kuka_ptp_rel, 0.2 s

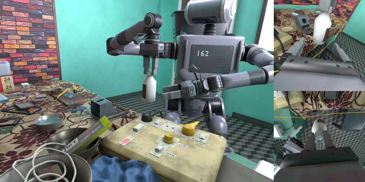R joints 93 68 -68 117 -77 111 84, 359 -323 929, 0 0 -100, -53 -85 0, 31. L joints 79 0 -101 84 -38 7 -63, 366 -251 837, -5 -96 -26, -100 5 1, 94. Torso joints 232. Camera 1110 -328 1053, -96 -7 -28, -8 100 3

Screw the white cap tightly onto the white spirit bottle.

R: GRIP(20.7)
